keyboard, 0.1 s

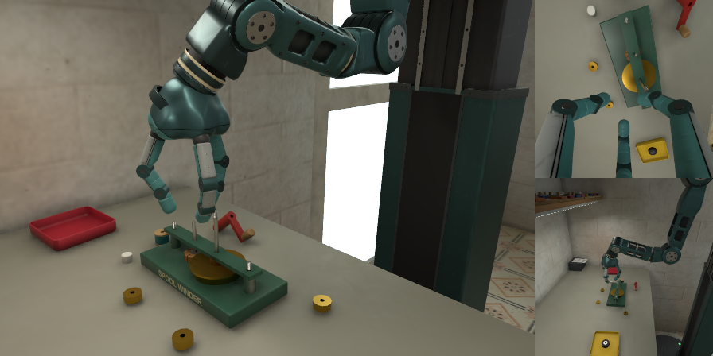R -96 192 488, 0 100 -1, 100 0 -3, 47, tips 0 -32 152, 27 16 152, -27 16 152. Base. Camera 340, 0 31 95, 100 0 0

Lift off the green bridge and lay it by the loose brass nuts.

> d1 f3 w12 e3
